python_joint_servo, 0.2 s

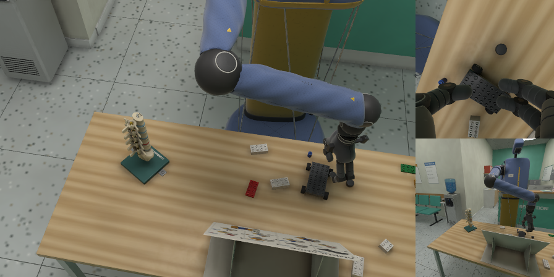R joints 76 8 -111 100 -71 -17 165, 579 114 92, 0 -1 -100, 96 29 0, 40, tips 0 -32 158, 15 31 161, -15 31 160. Torso joints 858. Base. Camera 1376 -249 1415, -56 -5 -83, -6 100 -1
arm.servo_j([1.335, 0.141, -1.929, 1.737, -1.237, -0.302, 2.872])
arm.gripper.move(0.040)
arm.move_thumb(0.000, -0.032, 0.158)
arm.move_index(0.015, 0.031, 0.161)
arm.move_middle(-0.015, 0.031, 0.160)
torso.move(0.858)
base.move(0.000, 0.000, 0.000)

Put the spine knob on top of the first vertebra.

arm.servo_j([1.301, 0.064, -1.919, 1.623, -1.216, -0.293, 2.870])
arm.move_middle(-0.015, 0.031, 0.161)
